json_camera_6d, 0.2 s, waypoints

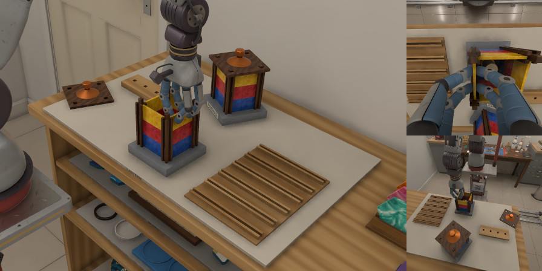R -52 -51 1147, -5 82 57, -74 -42 53, 1, tips 18 -8 147, 18 9 148, -18 9 147, -18 -8 147. Camera 1624, 5 -82 -57
{"arm": {"position": [-0.052, -0.051, 1.147], "rotation": [-0.673, 0.393, -0.627, -0.738, -0.418, 0.530], "gripper": 0.001, "thumb": [0.018, -0.008, 0.147], "index": [0.018, 0.009, 0.148], "middle": [-0.018, 0.009, 0.147], "ring": [-0.018, -0.008, 0.147]}}

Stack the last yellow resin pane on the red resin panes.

{"arm": {"position": [-0.052, -0.052, 1.146], "rotation": [-0.673, 0.394, -0.627, -0.738, -0.418, 0.530], "gripper": 0.003, "thumb": [0.019, -0.008, 0.147], "index": [0.018, 0.011, 0.147], "middle": [-0.018, 0.011, 0.146], "ring": [-0.018, -0.009, 0.146]}}
